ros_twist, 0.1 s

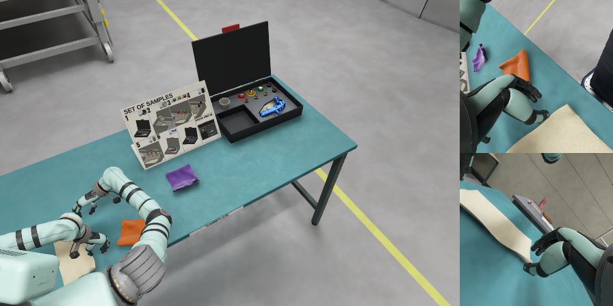R 539 -115 53, 0 36 -93, 5 93 36, 26, tips 12 20 104, 18 59 105, 3 59 105. L 352 -110 53, -1 36 -93, -5 93 36, 27, tips 12 -20 104, 18 -59 105, 3 -59 105. Base. Camera -341 -273 1180, 57 -34 -75, -51 -86 0

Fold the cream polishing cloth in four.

right_twist: {linear: {x: -0.035, y: 0.003, z: 0.042}, angular: {x: -0.20, y: 0.17, z: -0.62}}
right_gripper: {position: 0.029}
right_thumb: {thumb_x: 0.000, thumb_y: 0.000, thumb_z: 0.000}
right_index: {index_x: 0.000, index_y: 0.000, index_z: 0.000}
right_middle: {middle_x: 0.000, middle_y: 0.000, middle_z: 0.000}
left_twist: {linear: {x: 0.023, y: 0.080, z: 0.044}, angular: {x: -0.23, y: 0.09, z: 0.67}}
left_gripper: {position: 0.029}
left_thumb: {thumb_x: 0.000, thumb_y: 0.000, thumb_z: 0.000}
left_index: {index_x: 0.000, index_y: 0.000, index_z: 0.000}
left_middle: {middle_x: 0.000, middle_y: 0.000, middle_z: 0.000}
cmd_vel: {linear: {x: 0.000, y: 0.000}, angular: {z: 0.00}}
